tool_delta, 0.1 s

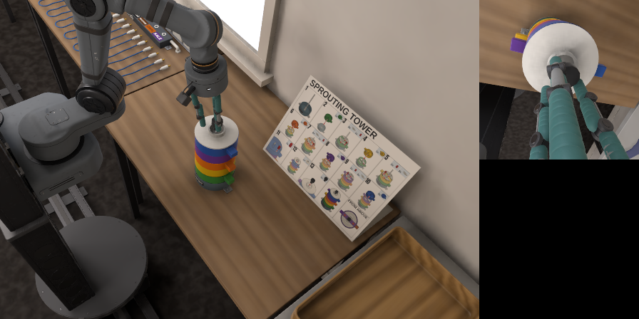R -11 834 749, 10 99 1, 99 -10 13, 37. Base. Camera 1092, 6 80 60, 100 -8 0

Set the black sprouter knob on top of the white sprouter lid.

R500499506500500500496 B500500500
